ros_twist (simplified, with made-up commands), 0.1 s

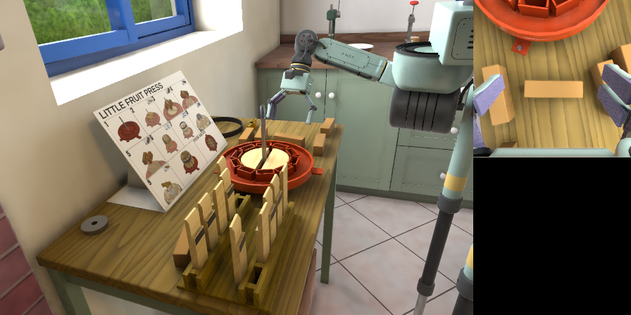R 553 -246 871, 10 51 -85, 98 -18 1, 114. Base. Camera 329 721 1259, 35 -82 -46, -93 -36 -7

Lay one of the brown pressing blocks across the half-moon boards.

twist: {linear: {x: 0.001, y: -0.019, z: -0.023}, angular: {x: 0.08, y: 0.02, z: -0.04}}
gripper: {position: 0.114}
cmd_vel: {linear: {x: 0.000, y: 0.000}, angular: {z: 0.00}}
